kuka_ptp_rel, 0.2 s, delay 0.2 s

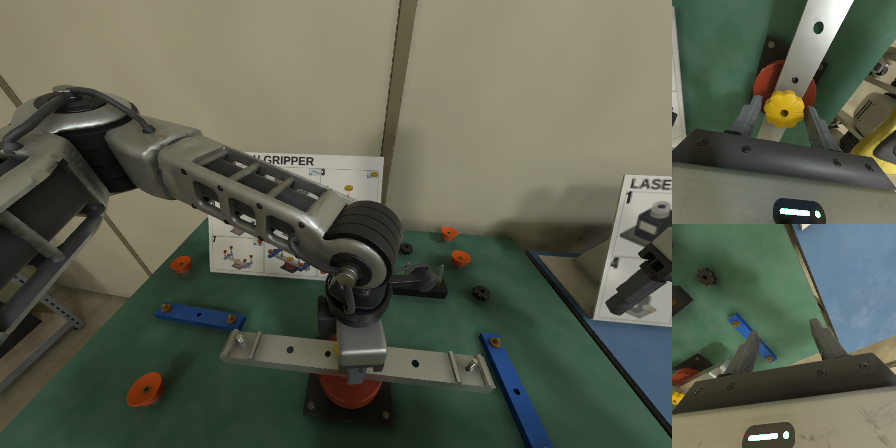R joints 79 90 -68 116 -85 101 -135, 331 -409 171, 0 0 -100, -31 -95 0, 70. L joints 102 14 -100 123 -84 78 -155, 275 -1 110, 1 0 -100, -99 -14 -1, 60. Torso joints 417. Base. Head 5 38. Camera 126 8 453, 79 7 -61, 9 -100 0

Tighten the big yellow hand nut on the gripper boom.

R: PTP_REL {A1 0.00, A2 -0.05, A3 0.00, A4 0.00, A5 -0.01, A6 0.02, A7 0.05}
L: PTP_REL {A1 0.51, A2 0.01, A3 -0.52, A4 -0.03, A5 0.42, A6 -0.63, A7 23.13}
